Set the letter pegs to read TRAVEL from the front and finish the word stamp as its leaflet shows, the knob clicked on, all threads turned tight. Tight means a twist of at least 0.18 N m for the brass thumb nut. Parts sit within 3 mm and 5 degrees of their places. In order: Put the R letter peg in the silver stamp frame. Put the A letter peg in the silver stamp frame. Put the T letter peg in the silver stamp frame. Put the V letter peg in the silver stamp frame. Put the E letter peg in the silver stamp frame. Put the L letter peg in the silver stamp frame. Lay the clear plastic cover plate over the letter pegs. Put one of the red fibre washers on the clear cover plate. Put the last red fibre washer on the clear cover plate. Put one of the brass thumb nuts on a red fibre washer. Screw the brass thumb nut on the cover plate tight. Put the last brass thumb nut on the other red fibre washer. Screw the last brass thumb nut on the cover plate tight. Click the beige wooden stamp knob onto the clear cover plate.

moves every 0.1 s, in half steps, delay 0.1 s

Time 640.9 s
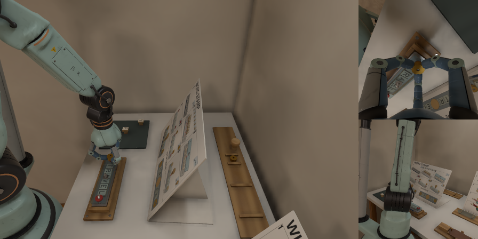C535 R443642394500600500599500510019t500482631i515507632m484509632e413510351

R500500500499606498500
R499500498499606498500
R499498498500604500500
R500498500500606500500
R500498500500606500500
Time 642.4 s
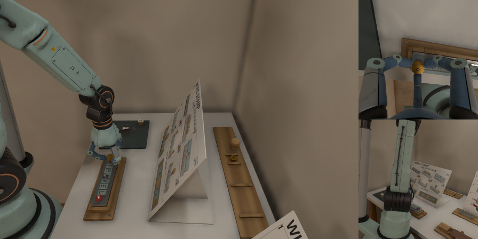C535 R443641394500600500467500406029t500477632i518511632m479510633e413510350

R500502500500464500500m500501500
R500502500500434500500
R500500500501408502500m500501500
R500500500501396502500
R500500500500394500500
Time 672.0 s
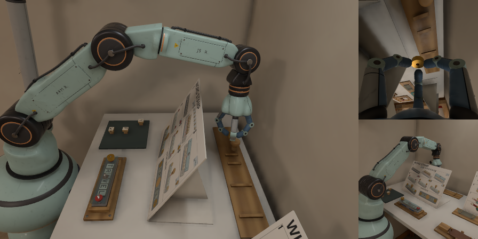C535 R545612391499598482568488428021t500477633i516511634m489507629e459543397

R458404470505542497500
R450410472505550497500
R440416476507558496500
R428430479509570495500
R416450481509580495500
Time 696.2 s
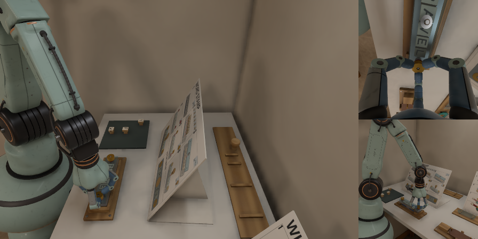C535 R443641354500600500590500457020t500482632i516508632m485509632e406509390

R501498497500604500500
R501498497500604500500
R499498498500606500500i489498494
R499498498500608500500
R499498498500604500500
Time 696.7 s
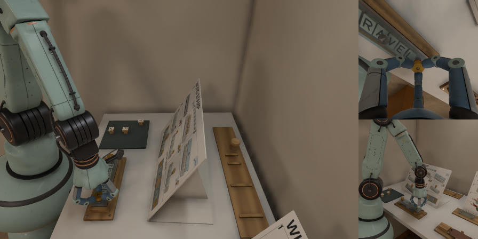C535 R443641353500600500513500401020t500482632i516508632m485509632e406509390

R500498500500604500500
R500498500500604500500
R500498500500606500500
R500498500498606501500
R500498500498606501500
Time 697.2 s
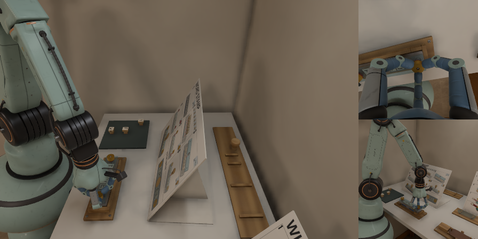C535 R443641353500600500425500434020t500482632i516508632m485509632e406509390

R500500500500604500500
R500500500500606500500
R500498500500606500500
R500498500500600500500t500504498i492498496m508495495
R500498500500578500500t500501499i497499498m503498498
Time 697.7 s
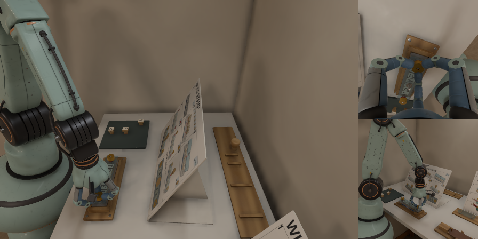C535 R443641353500600500403500526020t500482632i515508632m485509632e406509390

R500498500500550500500t500499500i501501500m499500500
R500498500500526500500t500497500i503502500m497501500
Rt500495500i504503500m496502500
Ri503502500
Rt500498500
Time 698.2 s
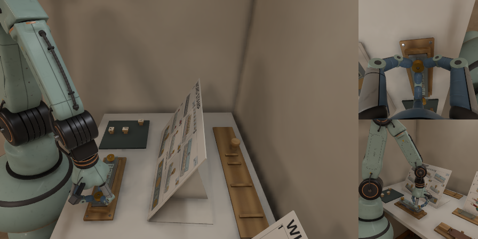C535 R443640353500600500417500556028t500478632i519510632m481511633e406509391

Ri501501500
R500502500500490500500i501501500
R500502500500476500500t500500501
R500502500500450500500
R500500500500420500500
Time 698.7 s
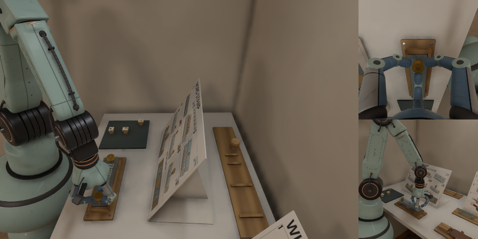C535 R443641353500600500410500544031t500476632i521511632m480511633e406509390

R500500500500402500500
R500500500500394500500
R500500500500396500500
R500500500500396500500
R500500500500394500500
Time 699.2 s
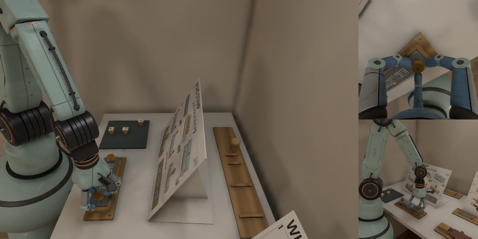C535 R443641353500600500411500455031t500476633i521511632m480511633e406509390

R500500500500394500500
R500500500500396500500
R500500500500396500500
R500500500500396500500
R500500500502394499500
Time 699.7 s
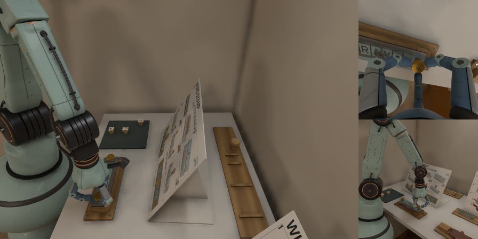C535 R443641353500600499488499401031t500476633i521511632m480511633e406509390

R500500500502394499500
R500500500500394500500
R500500500500396500500
R500500500500394500500
R500500500500394500500
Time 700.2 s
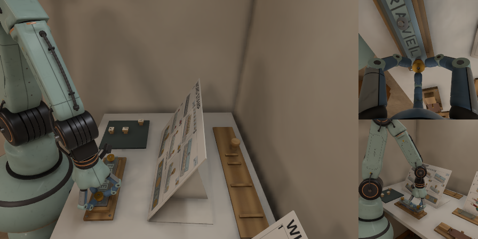C535 R443641353500600500576500436031t500476633i521511632m480511633e406509390

R500500500500396500500
R500500500500396500500
R500500500500396500500
R500500500500394500500
R500500500500394500500
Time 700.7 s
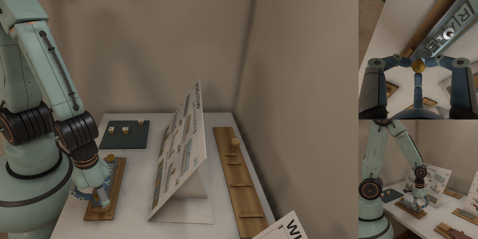C535 R443641353500600500596500528031t500476633i521511632m480511633e406509390

R500500500500396500500
R500500500500394500500
R500500500500394500500
R500500500500394500500
R500500500500394500500t500505500i496498500m504498500
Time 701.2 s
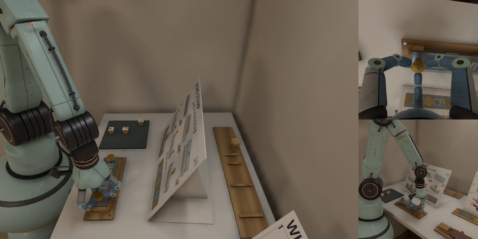C535 R443641353500600500529500596031t500476633i521511632m480511633e406509390

R500500500500396500500
R500500500500408500500t500505500i496498500m504498500
R500500500500436500500t500504500i496498500m505497500
Rt500499500i496498501m501500500
R500500500500510500500t500500499i499500500m502500499
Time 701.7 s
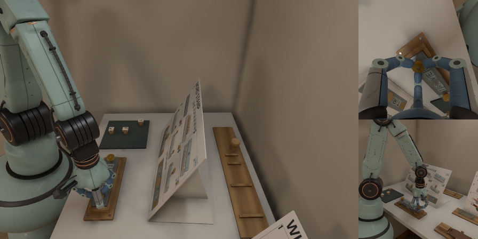C535 R443641353500600500454500589022t500481633i516509633m483509633e406509390

R500502500499548498500t500503497i496497497m506498496
R500502500499580498500t500506496i493496494m509495494
R500500500500600500500t500505497i494497495m507495495
R500500500500606500500i492498496
R500498500500604500500t500505498i491498495m508494495
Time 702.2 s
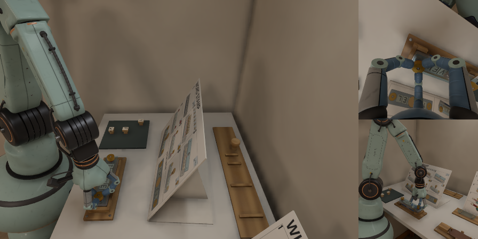C535 R443641353500600500514500599020t500482632i516508632m485510632e406509390

R500498500500606500500t500506497i490497494m509493494
R500498500500606500500i489496493m510493493
R500500500500606500500
R502500499500606500500
R501498497500606500500
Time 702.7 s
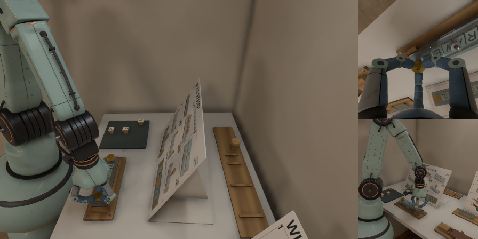C535 R443641354500600500591500542020t500482632i516508632m485509632e406509390

R501498497500606500500
R499498498500608500500
R499498498500604500500
R499498498500606500500i488497493m509492494
R501498497500606500500
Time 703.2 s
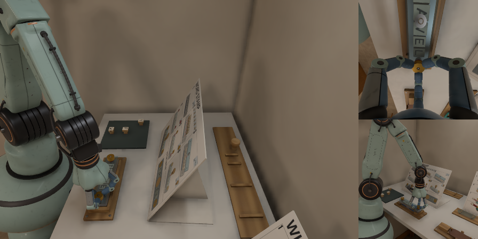C535 R443641354500600500585500448020t500482632i516508632m485509632e406509390

R501498497500606500500
R499498498500604500500
R499498498500604500500
R499498498500606500500
R499498498500606500500
